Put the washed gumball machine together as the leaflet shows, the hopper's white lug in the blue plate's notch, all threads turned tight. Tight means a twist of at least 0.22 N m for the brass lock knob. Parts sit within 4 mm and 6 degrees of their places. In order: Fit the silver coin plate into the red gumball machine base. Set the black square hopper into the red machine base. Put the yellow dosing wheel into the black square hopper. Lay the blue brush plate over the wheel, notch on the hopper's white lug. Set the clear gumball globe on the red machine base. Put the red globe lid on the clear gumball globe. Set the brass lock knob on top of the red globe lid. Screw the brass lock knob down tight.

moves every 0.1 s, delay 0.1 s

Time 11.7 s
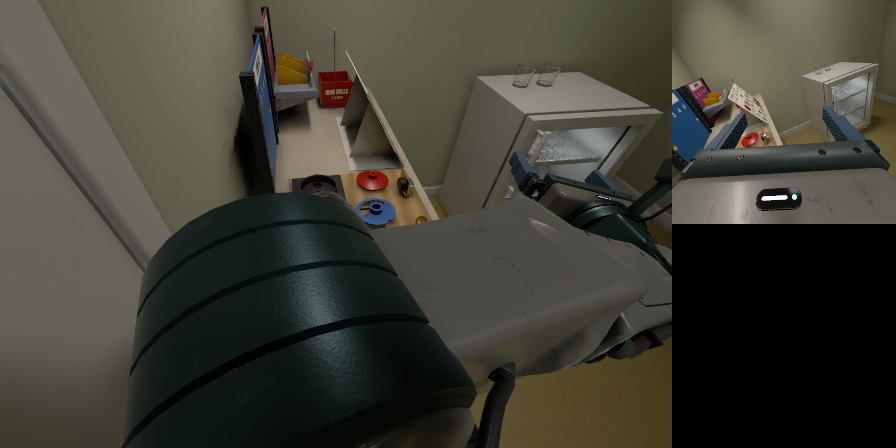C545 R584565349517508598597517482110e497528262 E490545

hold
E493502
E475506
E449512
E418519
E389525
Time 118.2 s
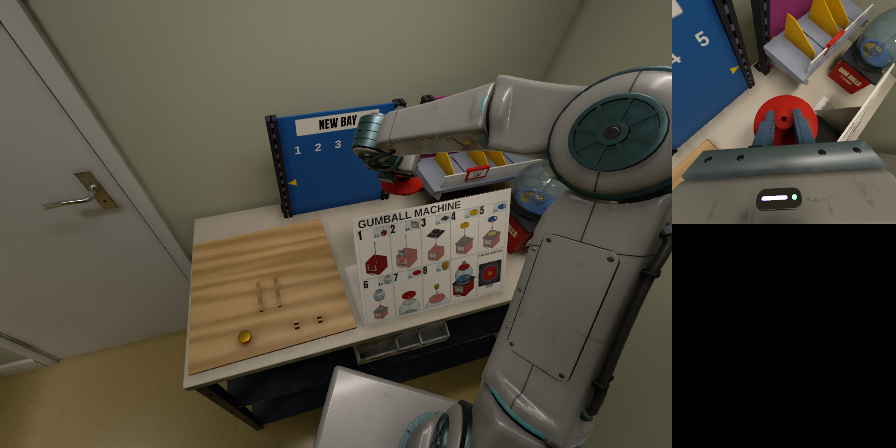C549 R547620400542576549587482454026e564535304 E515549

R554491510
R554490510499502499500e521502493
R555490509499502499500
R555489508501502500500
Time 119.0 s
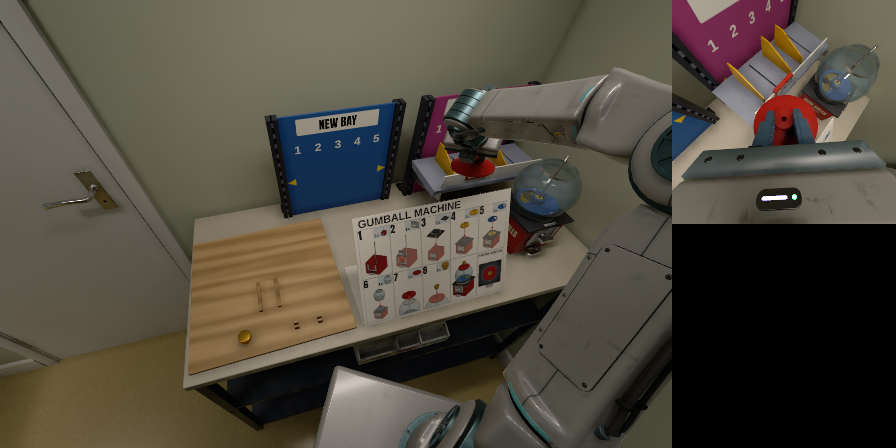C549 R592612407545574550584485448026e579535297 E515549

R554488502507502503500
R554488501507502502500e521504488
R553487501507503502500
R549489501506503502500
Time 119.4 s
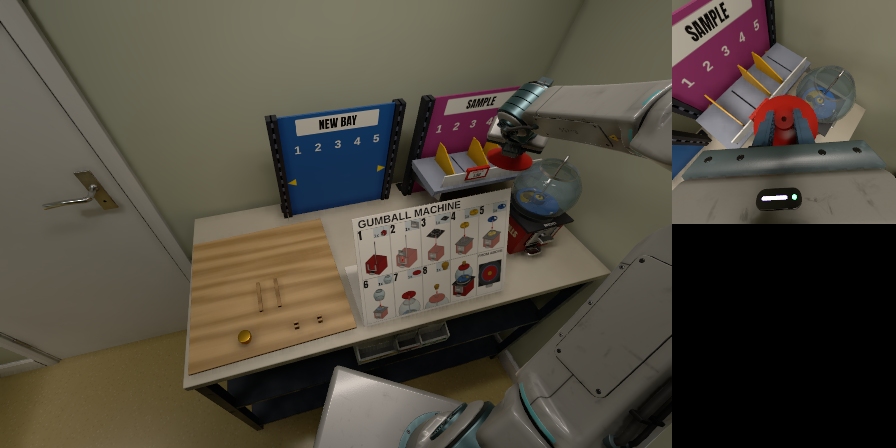C549 R615607408543571555582494443026e587537292 E515549

R542490500505502502500
R532492500504502502500
R524493500504501501500
R513496500
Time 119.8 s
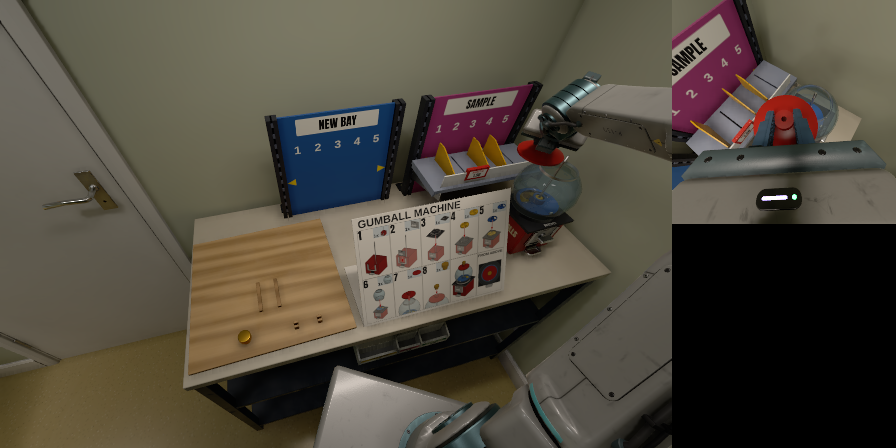C549 R629604409543569558581500441026e593539290 E515549

R505498500
hold
hold
hold
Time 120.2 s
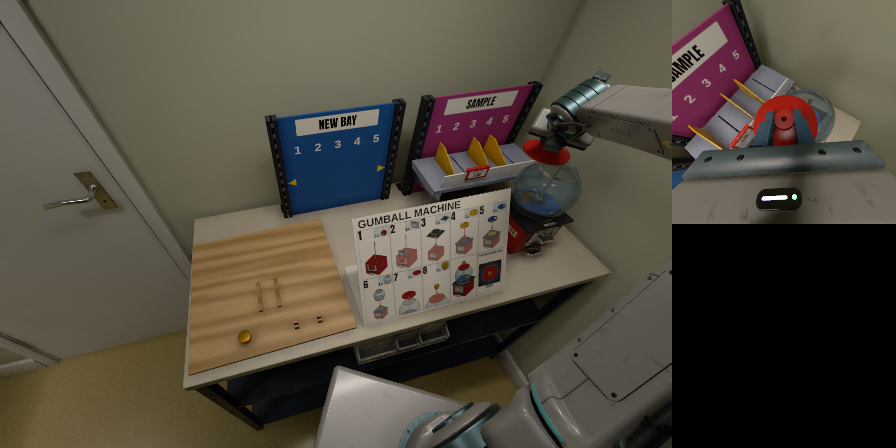C549 R631604409543568559581500441026e594539290 E515549

R509500501
R518502502
R528504503
R532504504
R531502504
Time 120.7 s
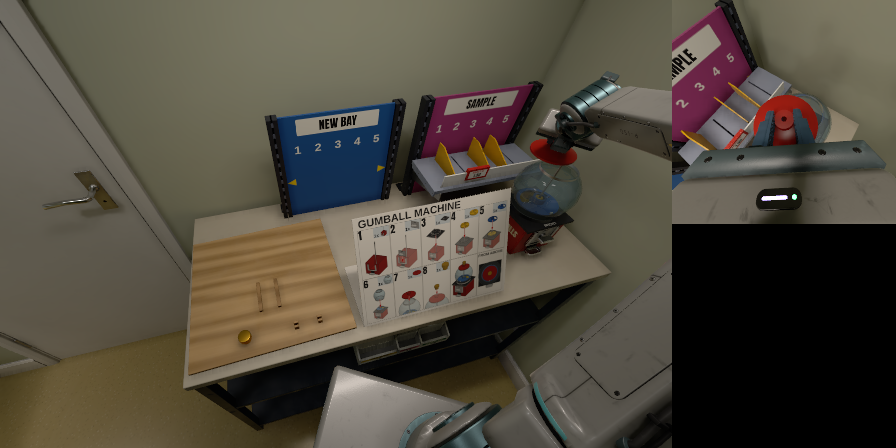C549 R639605410543569559581500441026e599544291 E515549

R526503503
R517504502
R509506501
R503508500
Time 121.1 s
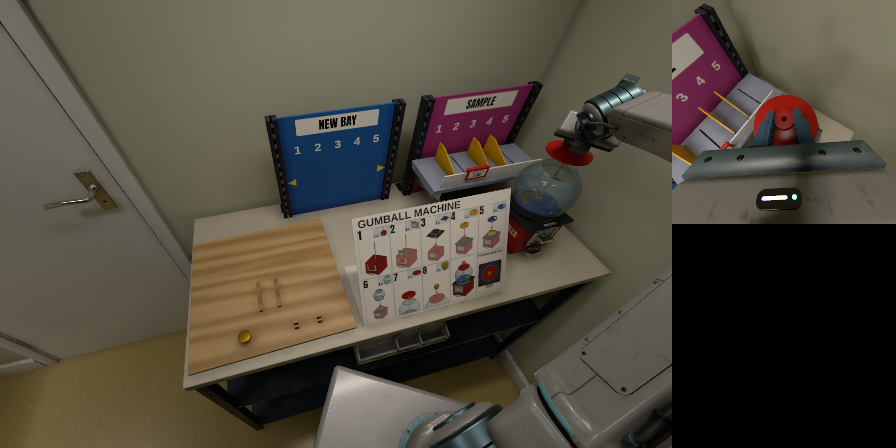C549 R648607411543569559581500441026e603548292 E515549

R501509500
R500509500
R500510500
R500511499
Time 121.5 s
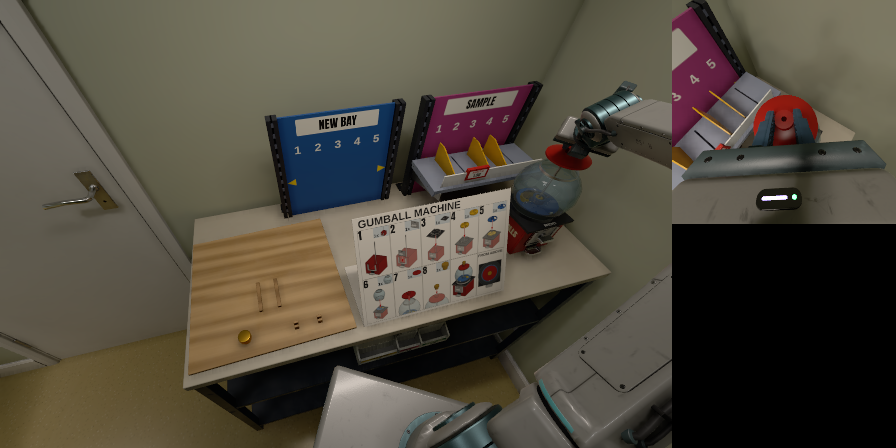C549 R649611411543568559581500441026e604549293 E515549

R500512499
R499512500
R499512500500500501500
R499510500
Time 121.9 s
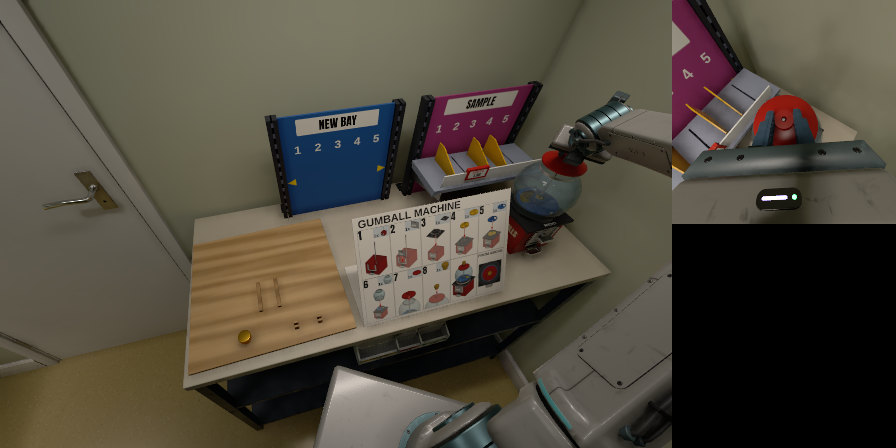C549 R649616411543568559581500441026e604550294 E515549

R500508499
R500504500
hold
hold
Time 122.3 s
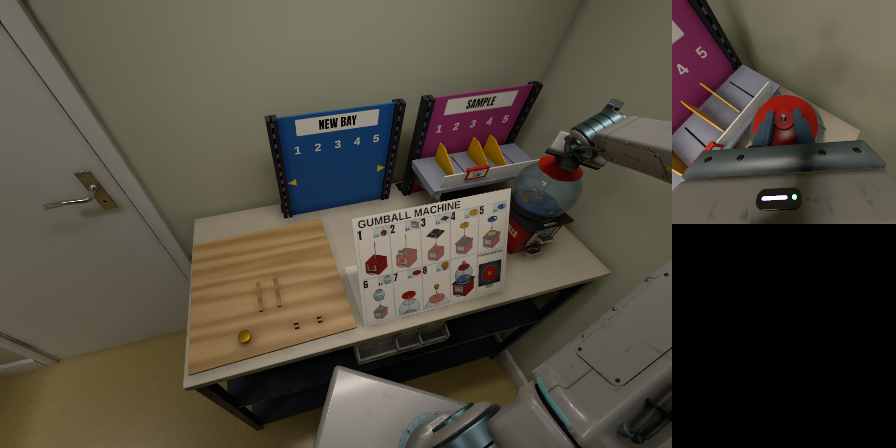C549 R649618411543569559581500441026e604550295 E515549

R500502500500500500518
hold
hold
hold
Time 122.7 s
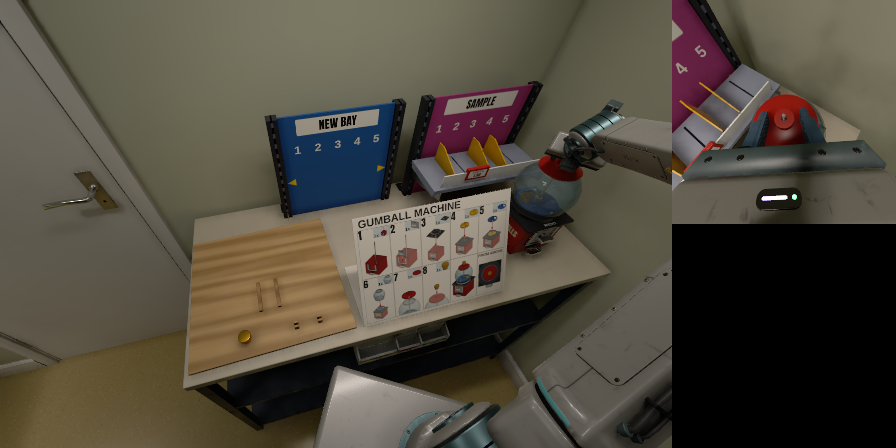C549 R648619411543569559581500441044e604550295 E515549

R498494496
R493485491
R488477485
R485475482
R478481481498499500500
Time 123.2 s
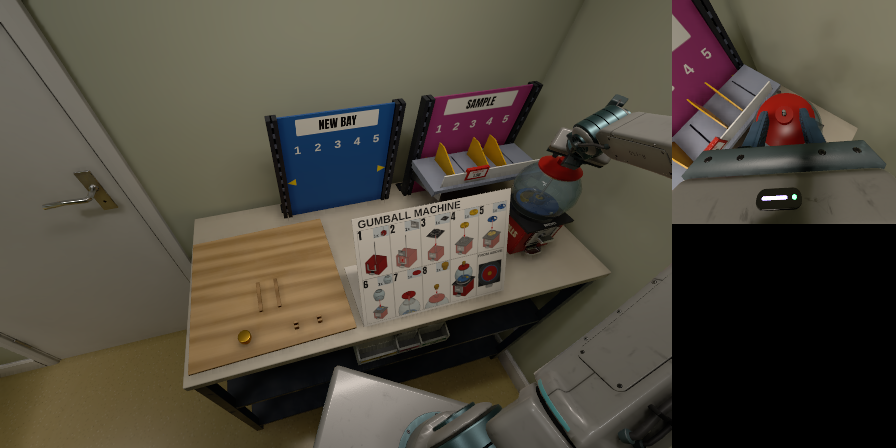C549 R645612407543568559581500441044e601544289 E515549

R467492481495496501500
R456500480492494502500
R450504479491492502500e487486484
R446506478490491502510e485486484
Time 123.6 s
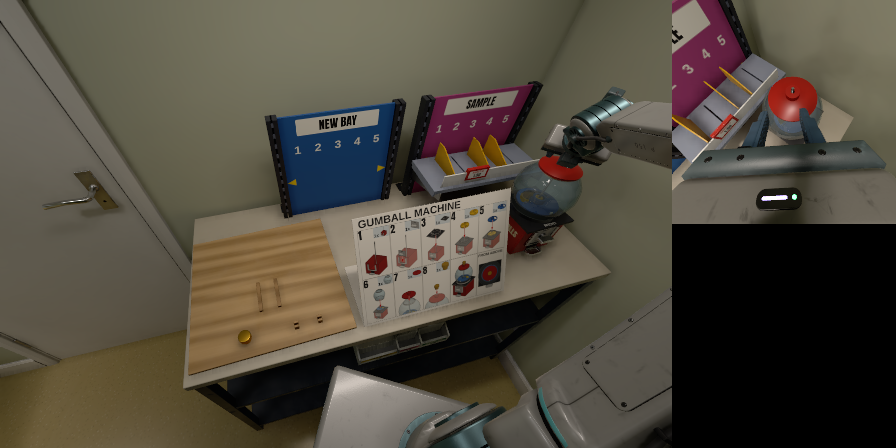C549 R631609399538573556584497446044e594536282 E515549

R445507476490492502500e483486486
R445506476490492502500e482487487
R445506477490492502500e482488488
R446507476490492502500e482489490
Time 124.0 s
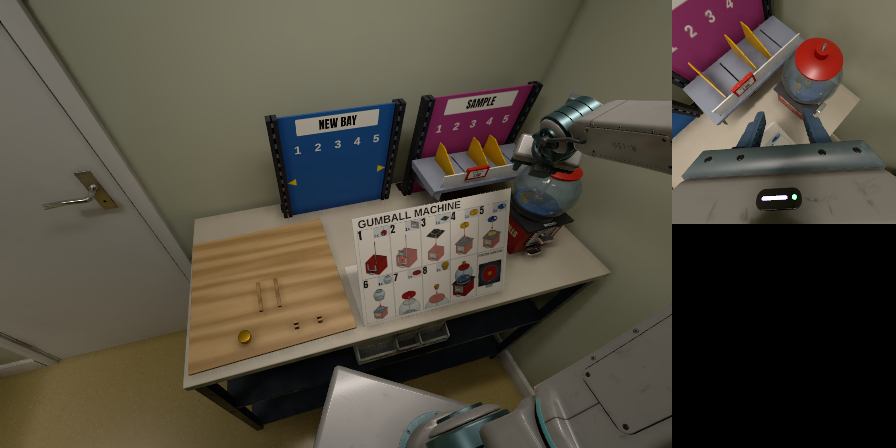C549 R609611389530581550590492458054e586531276 E515549

R445508477491491502500e482490491
R446508476491490501500e483491491
R446508477491489500500e484492492
R446509477492489500500e485493493
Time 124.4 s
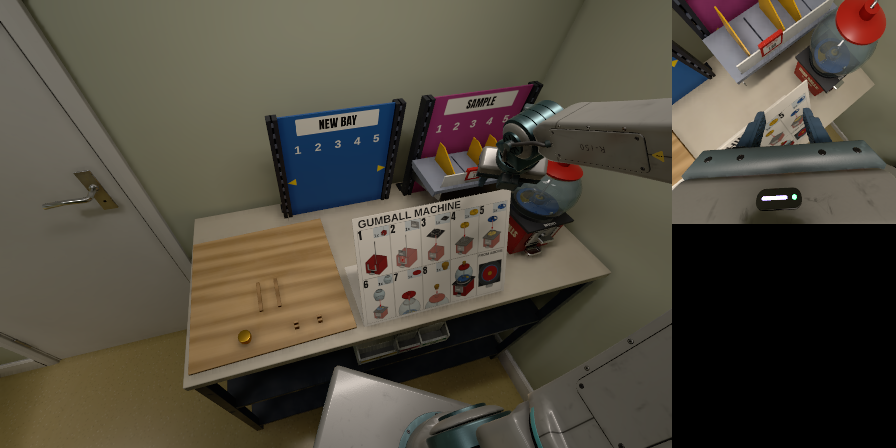C549 R586614378523587543595489471054e579527273 E515549

R445510477492488501500
R446510476492488501500
R447510476492488500500
R447510477492488500500
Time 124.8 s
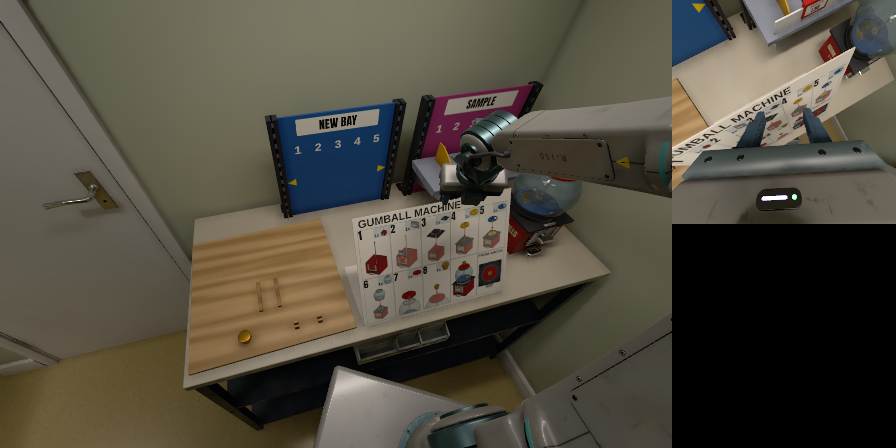C549 R564618368516592536598487489054e573524271 E515549

R446511477492488500500
R447513477493488500500
R448515477493488500500
R448516478493489501500
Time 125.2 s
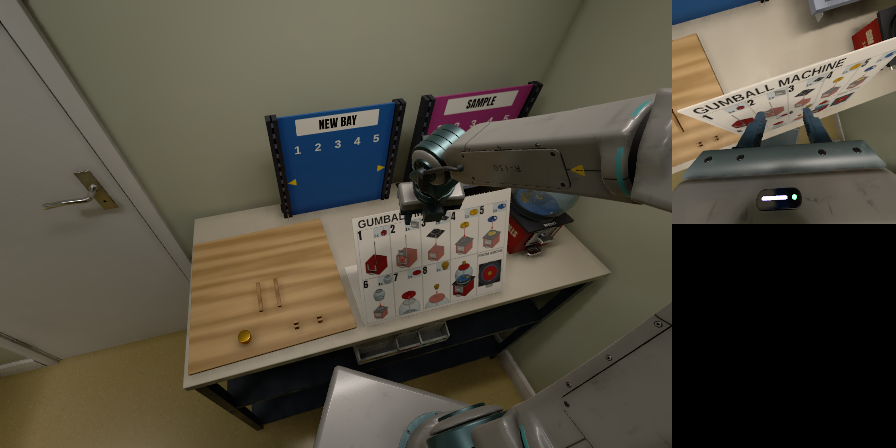C549 R542623358512595529599485507054e569524273 E515549

R449518479493490501500
R449520479494491501500
R449522479495493501500
R450523480496494501500
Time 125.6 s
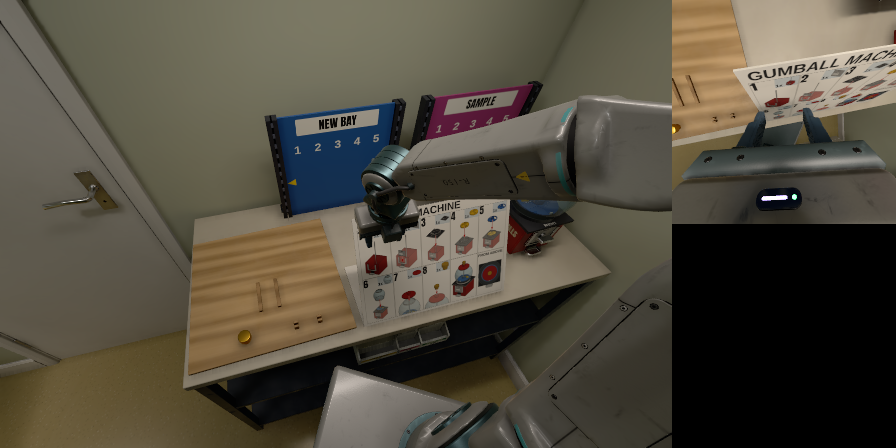C549 R521631349508597522597487522054e564525283 E515549

R451524481496495502500
R451526481496495502500
R451527482496494501500
R451528482496494501500
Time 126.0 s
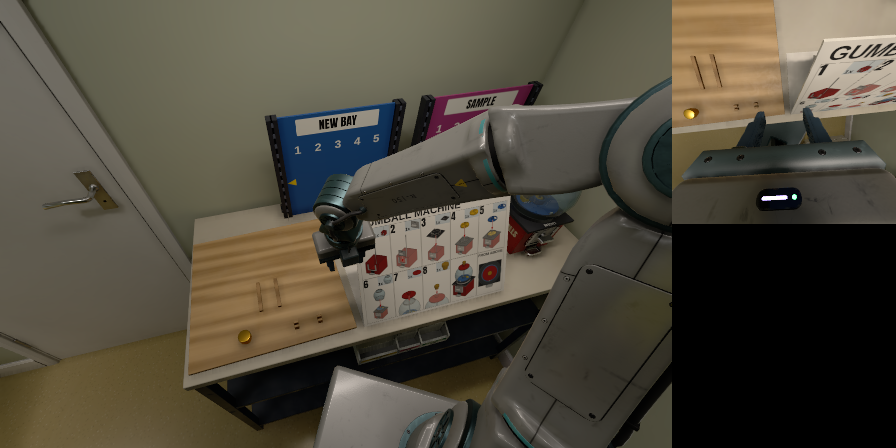C549 R501641341505599516595490530054e557530298 E515549

R452528482496494502500
R452528482496494502500
R452528482496494501500
R452528482496495501500
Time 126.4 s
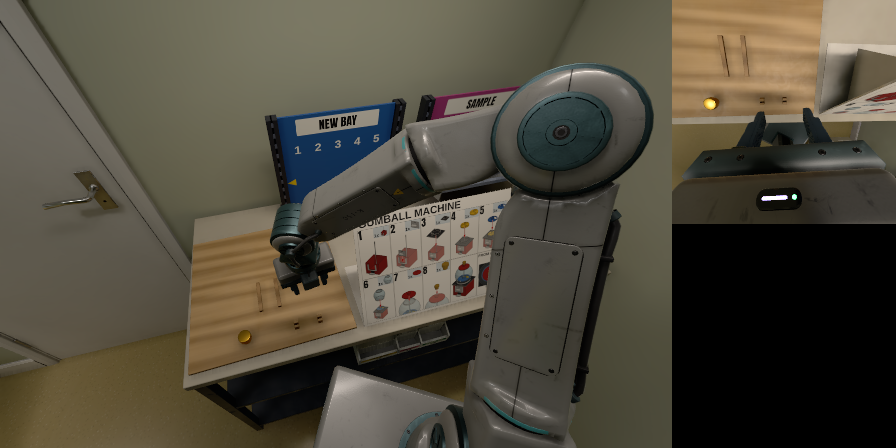C549 R481653333503599511592493539054e543540314 E515549

R452528482496495501500
R453527482496494502500
R453528482496494502500
R456526483496495501500
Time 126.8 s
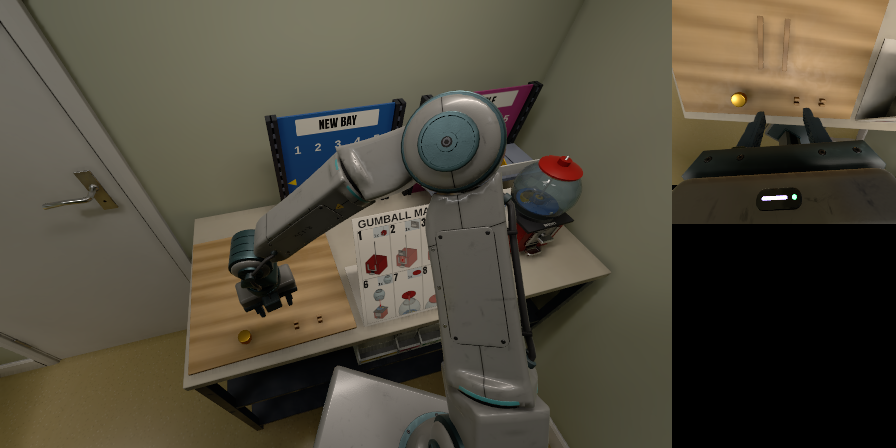C549 R461665326501600505589497546054e527552324 E515549

R461523485497496501500
R468518488498496501500
R475514490498497501500
R484509494499498501500
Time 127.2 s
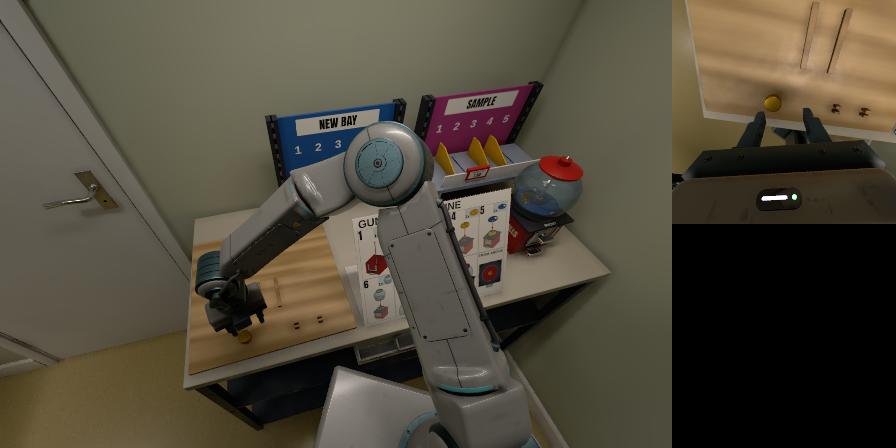C549 R446674319501600501586499552054e514562328 E515549

R493504498
hold
hold
hold
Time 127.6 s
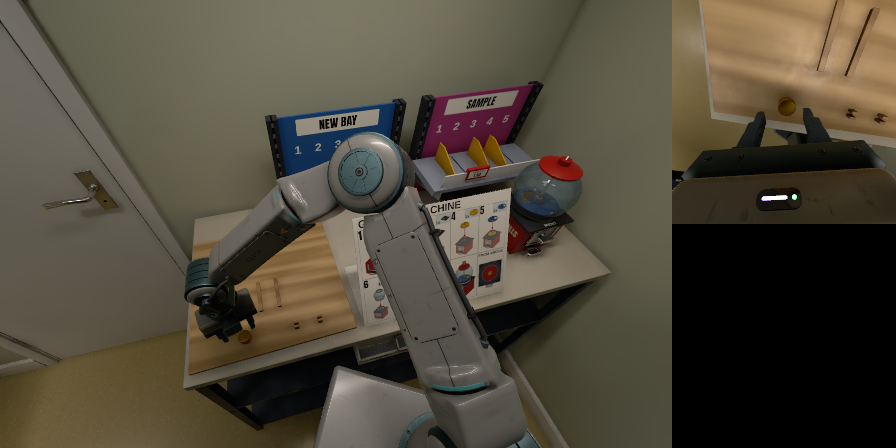C549 R443676318500600500585500552054e513563328 E515549

hold
R502510500500500500494
R503519500
R503522500e496514508
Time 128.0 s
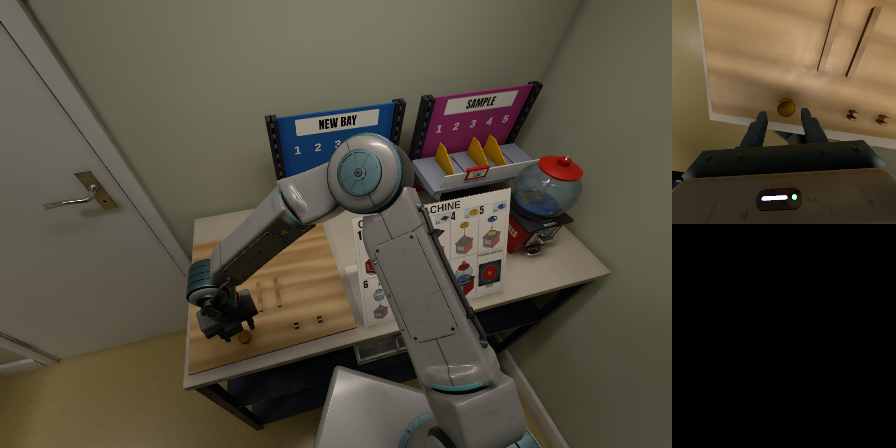C549 R444680318500600500585500552048e511565329 E515549

R502518500e497513507
R502516500e496510504
R501514500e495507502
R500508500e496504501
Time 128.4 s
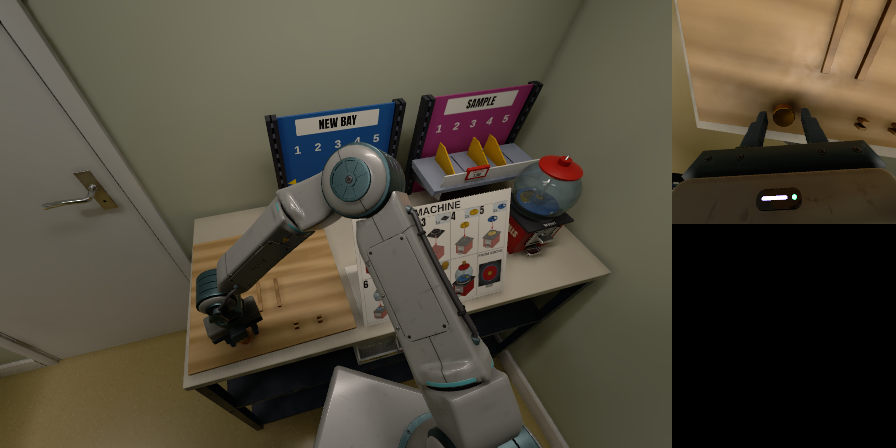C549 R445687318500600500585500552048e510569331 E515549

R500503500
hold
R500500499500500500460
R500499500499500500460
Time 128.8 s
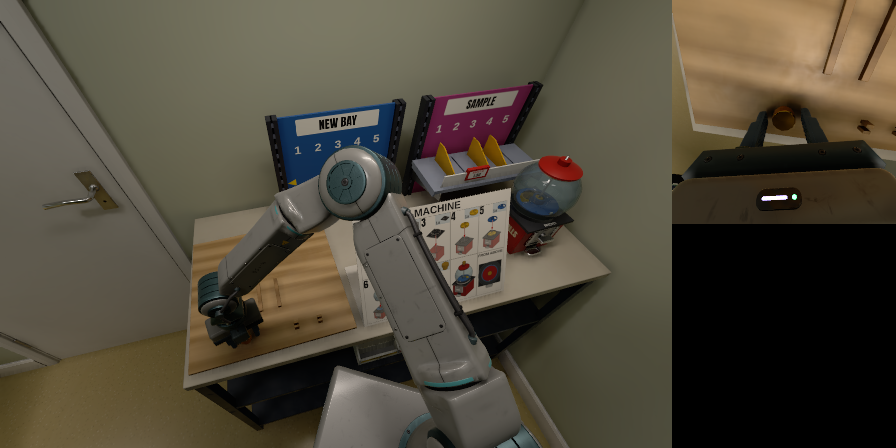C549 R444688318500600500585500552040e509570331 E515549

R500499500500500500460
R500500500500500500500
R500500499
hold
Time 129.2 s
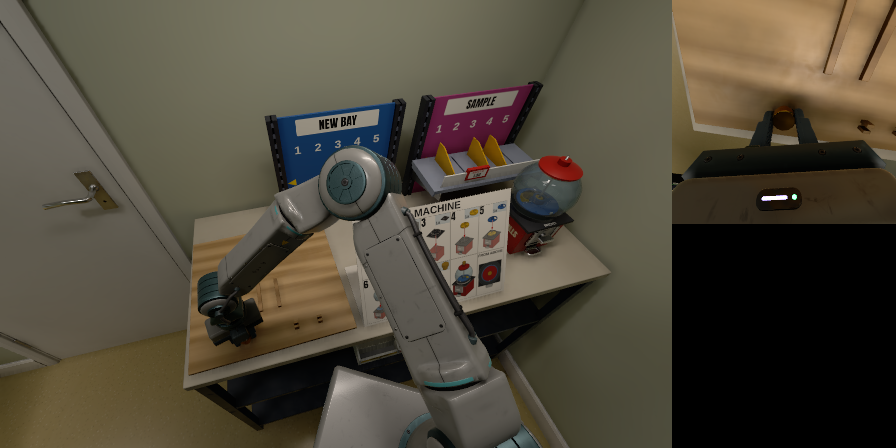C549 R444688318500600500585500552031e509570331 E515549

hold
R500489500
R501478501
R505471508500499500500
R510470516500498500500
